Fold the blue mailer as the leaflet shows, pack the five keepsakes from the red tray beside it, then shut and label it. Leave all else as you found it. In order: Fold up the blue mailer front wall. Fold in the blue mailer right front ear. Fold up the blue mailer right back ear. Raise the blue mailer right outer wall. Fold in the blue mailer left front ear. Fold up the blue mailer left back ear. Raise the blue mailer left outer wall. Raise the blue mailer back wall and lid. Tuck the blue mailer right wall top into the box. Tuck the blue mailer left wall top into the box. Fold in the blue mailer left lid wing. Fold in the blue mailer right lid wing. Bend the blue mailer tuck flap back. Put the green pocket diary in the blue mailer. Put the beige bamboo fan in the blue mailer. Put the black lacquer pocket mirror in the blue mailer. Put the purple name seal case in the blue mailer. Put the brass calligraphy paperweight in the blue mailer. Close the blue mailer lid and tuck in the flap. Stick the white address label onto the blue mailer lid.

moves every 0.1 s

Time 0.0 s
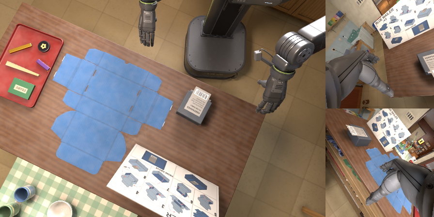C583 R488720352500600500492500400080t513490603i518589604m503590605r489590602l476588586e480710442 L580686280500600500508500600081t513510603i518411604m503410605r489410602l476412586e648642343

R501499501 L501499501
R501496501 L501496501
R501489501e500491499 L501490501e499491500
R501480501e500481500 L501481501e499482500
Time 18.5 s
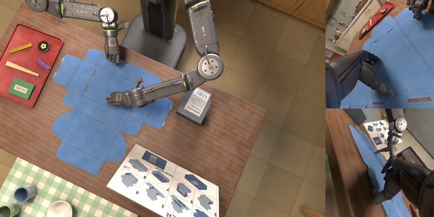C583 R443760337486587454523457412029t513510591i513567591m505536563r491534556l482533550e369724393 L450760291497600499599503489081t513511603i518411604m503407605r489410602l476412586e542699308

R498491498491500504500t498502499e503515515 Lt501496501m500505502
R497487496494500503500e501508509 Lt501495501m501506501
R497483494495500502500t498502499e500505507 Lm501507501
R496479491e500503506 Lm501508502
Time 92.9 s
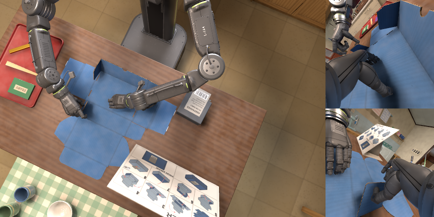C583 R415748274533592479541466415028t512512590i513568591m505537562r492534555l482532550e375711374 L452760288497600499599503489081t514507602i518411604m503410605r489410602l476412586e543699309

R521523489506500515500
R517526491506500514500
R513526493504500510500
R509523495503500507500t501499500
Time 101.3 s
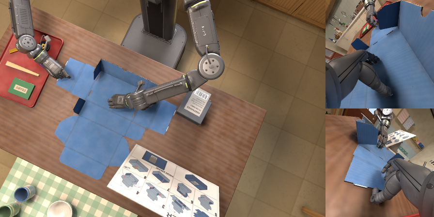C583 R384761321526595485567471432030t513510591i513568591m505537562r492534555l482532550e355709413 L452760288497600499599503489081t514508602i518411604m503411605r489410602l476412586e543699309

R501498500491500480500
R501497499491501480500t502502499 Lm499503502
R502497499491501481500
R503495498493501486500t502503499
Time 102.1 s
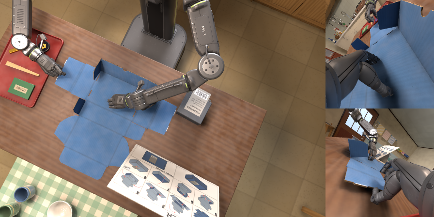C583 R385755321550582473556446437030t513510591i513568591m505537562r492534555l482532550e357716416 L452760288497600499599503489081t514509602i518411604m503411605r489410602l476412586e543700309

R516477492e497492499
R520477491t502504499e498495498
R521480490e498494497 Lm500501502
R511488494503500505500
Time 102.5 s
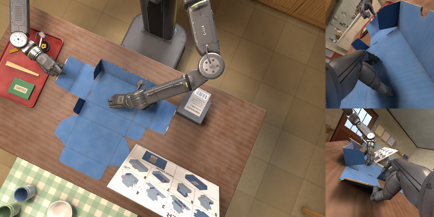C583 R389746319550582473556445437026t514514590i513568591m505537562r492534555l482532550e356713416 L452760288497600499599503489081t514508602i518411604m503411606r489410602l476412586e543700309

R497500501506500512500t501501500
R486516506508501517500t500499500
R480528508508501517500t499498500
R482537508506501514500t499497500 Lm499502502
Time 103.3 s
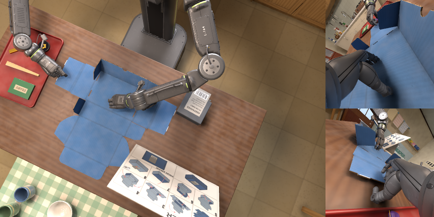C583 R381761323530594483566467432028t513512590i513568591m505537562r492534555l482532550e356711415 L452760288497600499599503489081t514507602i518411604m504410605r489410602l476412586e543699309

hold
hold
Lm499502501
Rt500498500
hold
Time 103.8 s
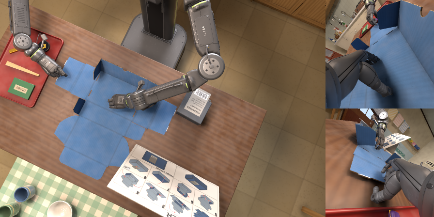C583 R381761323529594483566467432027t513512590i513568591m505537562r492534555l482532550e355711415 L452760288498600499599502489081t514508602i518411604m503410605r489410602l476412586e543699309

hold
hold
Rt500497500 Lm499503502
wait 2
Rt499497500 Lm499503503
Rt499496500
hold
Lt501499500
Lm500503502
hold
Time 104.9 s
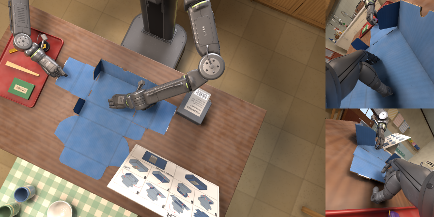C583 R381761323529594483566467432028t513511591i513568591m505537562r492534555l482532550e355711415 L452760288497600499599503489081t514507602i518411604m503410605r489410602l476412586e543699309

hold
hold
Rt500496500
hold
Lm500504502
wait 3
Rt500496499
Lt500499501
hold
Lm499504502
R500502500 Lm499504502
Rt500495499
hold
hold
R504501498497500495500
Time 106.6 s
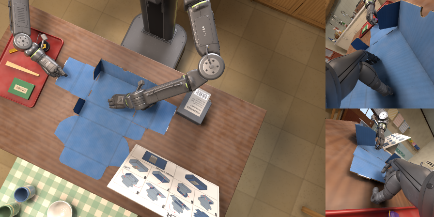C583 R381761323529594483566467432029t513510591i513568591m505537562r492534555l482532550e355711415 L452760288498600499599502489081t514507603i518411604m503410605r489410602l476412586e543699309

R508500496495500489500t500496498
R512499495493500485500 Lm500504502
R513500494493500484500 Lt500499500
R510501495495500488500t501499498e505511499
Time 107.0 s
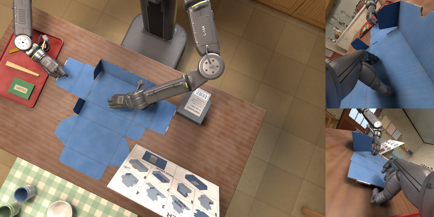C583 R385759321543587476560453435031t512509591i513568591m505537562r492534555l482532550e357715416 L452760288498600499599502489081t514508603i518411604m503410605r489410602l476412586e543699309

R507500497496501494500
R508490497492502500500t501500498
R510478497487503503500t501501498
R512466496487503504500 Lm500504503
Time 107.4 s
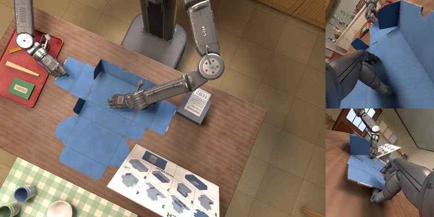C583 R387755320542585467558447439030t513510591i513568591m505537562r492534555l482532550e357715418 L452760288498600499599502489081t514508603i518411604m504410605r489410602l476412586e543699309

R513460495490502503500t500501499
R516459493
R519461491
R523463489499500500500e495484491
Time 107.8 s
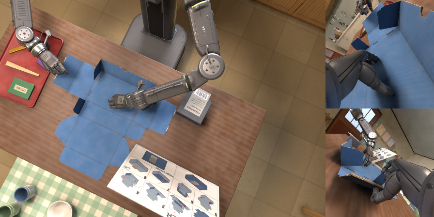C583 R393741318540583461559444441029t513511590i513568591m505537562r492534555l482532550e355711420 L452760288497600499599503489081t514507603i518411604m504410605r489410602l476412586e543699309

R526466487
R529469486
R532473485
R535477483 Lm500504502
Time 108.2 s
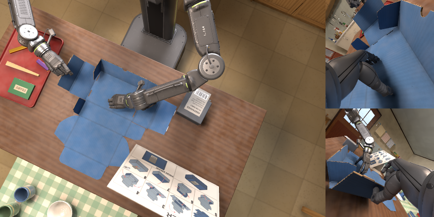C583 R403731313539583461559444441029t513511590i513568591m505537562r492534555l482532550e354706415 L452760288497600499599503489081t514507603i518411604m503410605r489410602l476412586e543699309

R538482482 Lt499499500
R539489481e504492471
R540495481
R540503481
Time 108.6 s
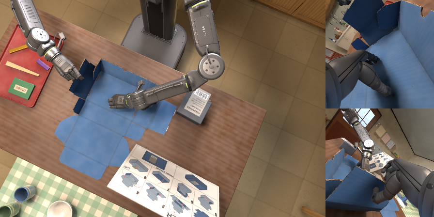C583 R416727307540583461559444441028t513511590i513568591m505537562r492534555l482532550e355704405 L452760288497600499599503489081t514508602i518411604m504410605r489410602l476412586e543699309

R539510482t501499500
R536518483
R532524485
R526527488
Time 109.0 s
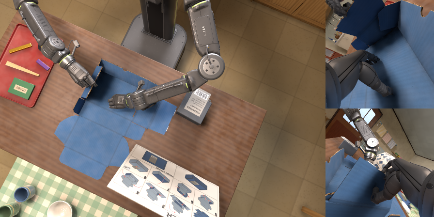C583 R428733302540583461559444442029t513511590i513568591m505537562r492534555l482532550e359705396 L452760288497600499599503489081t514508602i518411604m504410605r489410602l476412586e543699309

R520527491e510509484
R512521494i500498500 Lm499504502
R505509496501500501500t500503500i500496500
R498486499505501505500t500498500i500499500
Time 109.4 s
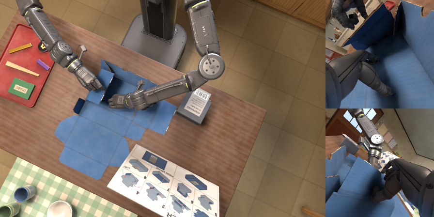C583 R432738300539584462559445441026t513513590i513567591m505537562r492534555l482532550e361707391 L452760288497600499599503489081t514507602i518411604m503410605r489410602l476412586e543699309

R491467502510503509500 Lt499499500
R483458504513507512500
R475461507514511512500
R470469508513515511500
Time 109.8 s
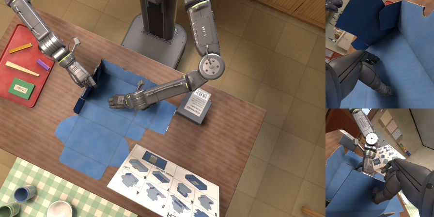C583 R426726302525592471560462429029t513511591i513567591m505537562r492534555l482532550e358691390 L452760288497600499599503489081t514507602i518411604m503410605r489410602l476412586e543699309

R469476509511516509500
R477484506508512506500t500501500
R487492503 Lt498499500
hold
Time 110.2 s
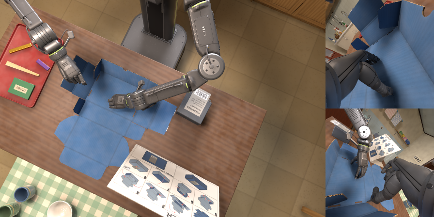C583 R418721304516596477552472419028t513511591i513567591m505537562r492534555l482532550e356683393 L452760288497600499599503489081t514508602i518411604m503410605r489410602l476412586e543699309

Lm500504502
R500501500500500501500
hold
hold
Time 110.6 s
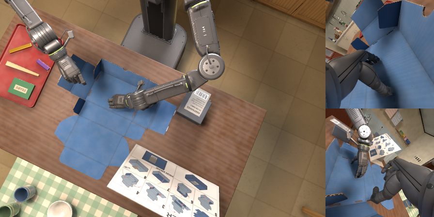C583 R418721305515596477552472419028t513511591i513567591m505537562r492534555l482532550e356683393 L452760288497600499599503489081t514508602i518411604m503410605r489410602l476412586e543699309

R500500499
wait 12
Lm500504503
hold
Lt497499501
hold
R500500499 Lt497499500
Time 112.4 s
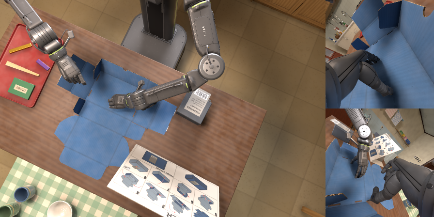C583 R418720304515596477552472419028t513511591i513567591m505537562r492534555l482532550e356683393 L452760288497600499599503490081t514508602i518411604m503410606r489410602l476412586e543699309

hold
hold
hold
R500501499
Lm499504502
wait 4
Lm500504501
hold
hold
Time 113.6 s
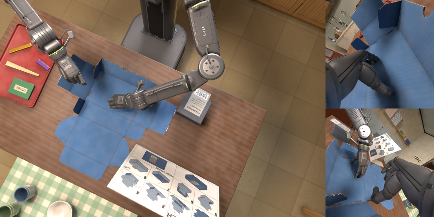C583 R418721304515596477552472419028t513511591i513567591m505537562r492534555l482532550e356683393 L452760288498600500599502489081t513508602i518411604m503410605r489410602l476412586e543699309

Lt497498500m500504502
hold
Lm500504503
hold
Lt496498500
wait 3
Lm500505503
hold
L502510500
L502503500e496495498
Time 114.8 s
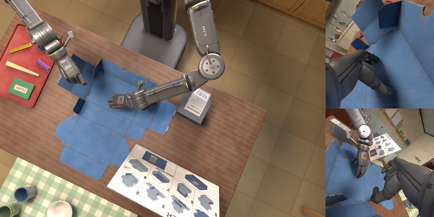C583 R418721304515596477552472419028t513511591i513567591m505537562r492534555l482532550e356683393 L452760288497600500599503490081t513507602i518411604m503410605r489410602l476412586e543699309

L501491500
L501470501t499500501
L501449502t502504501
L502435502m500499499
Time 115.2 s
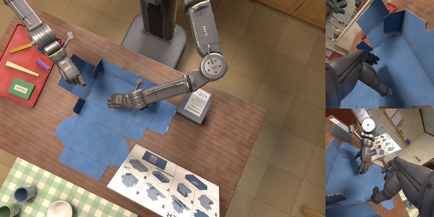C583 R418721304515596477552473419028t513511591i513567591m505537562r492534555l482532550e356683393 L452749287500600500599500489081t511508603i518411604m503414608r489410602l476412586e544695308

L506433503500499501500m500496498e509472500
L518439502500497503500t501501500m500496498e523475506
L534449502500494506500t501501500e540480514
L550464503500491509500
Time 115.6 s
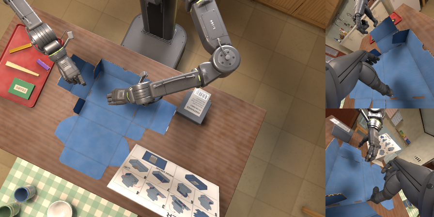C583 R418721304515596477552473419028t513511591i513567591m505537562r492534555l482532550e356683394 L459729288495600499600504494081t512510603i518411604m503410606r489410602l476412586e551686310

L561475505501489512500
L567482505501488513500
L562487505501489512500
L542492504501492508500
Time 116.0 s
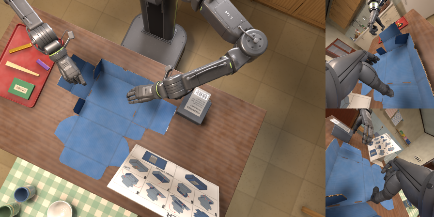C583 R419721304515596477552473419028t513511591i513567591m505537562r492534555l482532550e356683394 L480723289481598498598519507081t513511603i518411604m503410606r489410602l476412586e574685324

hold
hold
hold
hold
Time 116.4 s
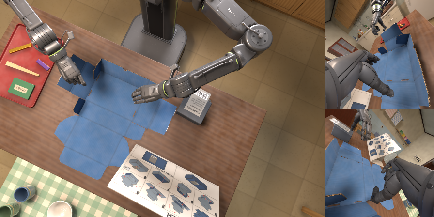C583 R418721304515596477552473419028t513511591i513567591m505537562r492534555l482532550e356683393 L482723289479598498597521509081t513511603i518411604m503410606r489410602l476412586e578686328

hold
hold
hold
Rt501498504i500504506m500500506r500499502
Rt502491511i501511512m499505522r500497513l501497506
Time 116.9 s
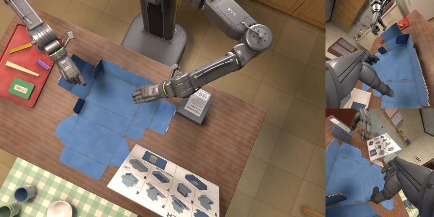C583 R418721304515596477552473419029t513511591i513568593m505537563r492534556l482532550e356683393 L483723289479598498597521509081t513511603i518411604m503410606r489410602l476412586e578686328

Rt500484513i502518512m498526538r497514538l500504527
Rt499481508i504514507m498546535r496545544l496527540
Rt500487502i504509501m499543520r497557531l492553530
Rt499494500m500529506l495551510
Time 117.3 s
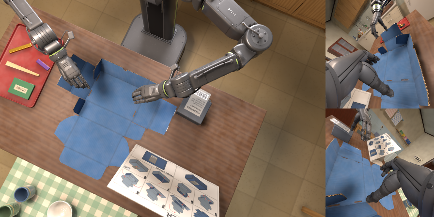C583 R418721304515596477552473419077t514492604i516587605m503576605r488570603l480556591e356683393 L483723289479598498597521509081t513511603i518411604m503410606r489410602l476412586e578686328

Rt499498499m500514500r501517499
Rr501506499l500511495
Rl500504498
hold
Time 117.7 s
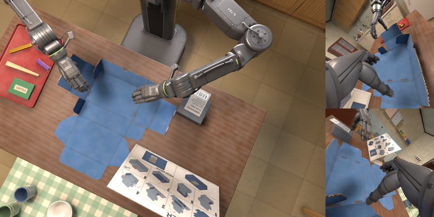C583 R418721304515596477552473419080t513490603i518589604m503589605r489589602l477586587e356683393 L483723289479598498597521509081t513511603i518411604m503410606r489410602l476412586e578686328

Rt500499500 Li499500500m500509500r500503501
Li497500500m500528494r500520500l501510505
Li496500499m501549473r501549484l504536503
Lm502542460r502551462l506553484
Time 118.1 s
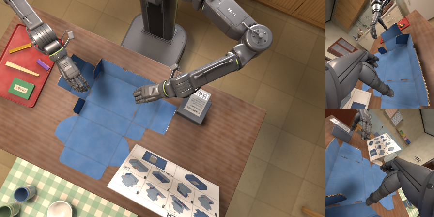C583 R418721304515596477552473419080t513489603i518589604m503589605r489590602l477588586e356683394 L483723289479598498597521509072t513511603i515411604m504441598r490434601l478425591e578686328

Lm502523465r502532455l505543462
Li499498499r501510469l502519464
Lm500501494
Lm500500498r500500496l500499493
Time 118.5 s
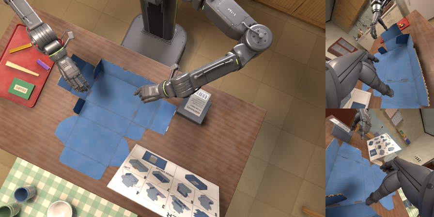C583 R418721304515596477552473419080t513489603i518589604m503589605r489590602l477588586e356683393 L483723289479598498597521509060t513511603i513414605m505463564r491467557l482468554e578686328

Ll500500496
Ll501500498
hold
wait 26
R502501500501500500500 L503501503t500498501i500501500
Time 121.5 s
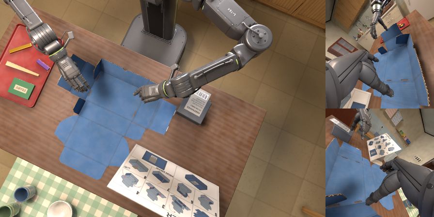C583 R418721304515596477552473419080t513489603i518589604m503589605r489590602l477588586e356683393 L483723289479598498597521509060t513511603i513413604m505463563r491466555l482467551e578686328

R510510496505504502500 L516510514499501502500t500491500i500506501
R519521491509508504500 L530521528499503504500t500487496i500511494
R526530488512511506500 L542529537499503506500t500485495i499510495l500500499
R529534487513512507500e526501457 L546531542500503507500t501481500i501516501m500500498r500500499l500500498
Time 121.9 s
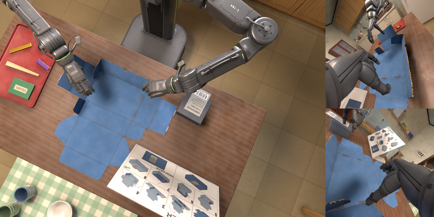C583 R423727301510598485547482414080t513489603i518589604m503589605r489590602l477588586e360683386 L490729296476597498597524507040t513497601i513426603m505463563r491466555l482467550e586686337

R527539488513512507500 L547532542500503507500t500501499i500497498m500500499r500500501l500500499
R523542489511511507500 L544533541500504506500t500502496i500499495r500500501
R516546492508508505500 L536540531500503505500t500492497i500509497m500500499r500500499
R510548495505505503500 L526547519500501504500t500504498i500496498m500500501r500499500l500500501
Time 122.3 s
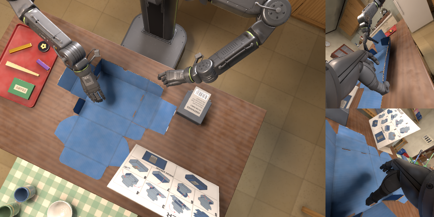C583 R431741298502600498537498407080t513489603i518589604m503589605r490590602l477588586e369686373 L505740309468595498595532503034t513492599i513429600m505463561r492466555l482467549e595683354

R505548498 L511553504500494503500t500499499i500500499r500500499
R502546500e509523494 L500551493500487501500t501488497i502512496m500500499r500500499l500499499
R501537501 L496536492500488500500t500503497i500498496m500500501r500500501l501500500
R500526502 L497518496500492499500t500494499i500506499m500500499r500500499l500500499
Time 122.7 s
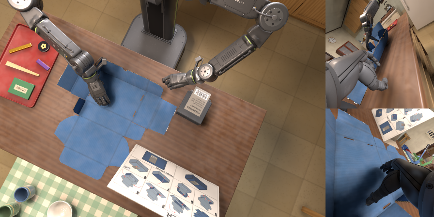C583 R432757297501600501535500406080t513489603i518589604m503590605r490590602l477588586e373694371 L507757309465594496593535512022t513485598i514437598m505463561r492466555l482467549e593685351

R500517503 Lt500504495i499499494m500500501r500500501l500500501
R499511503 Lt499501494i499498494
R498511504 Lt499509499i499490500
R498512503
